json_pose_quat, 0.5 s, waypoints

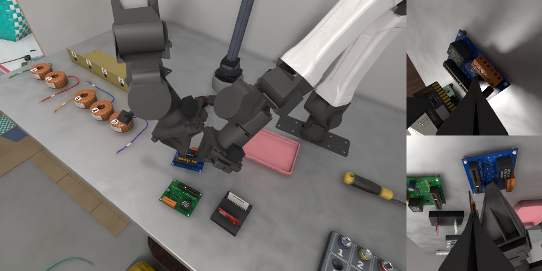R 349 53 68, -14 56 -82, -96 -27 -2, 0. L 314 68 19, 52 -38 -76, -42 67 -62, 0. Camera 597 220 466, -59 -29 -75, -50 87 6
{"right": {"position": [0.349, 0.053, 0.068], "rotation": [0.189, -0.761, 0.574, 0.234], "gripper": 0.000}, "left": {"position": [0.314, 0.068, 0.019], "rotation": [0.198, -0.297, 0.891, -0.281], "gripper": 0.000}}

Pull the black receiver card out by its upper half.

{"right": {"position": [0.346, 0.046, 0.069], "rotation": [0.184, -0.761, 0.577, 0.233]}, "left": {"position": [0.314, 0.069, 0.019]}}
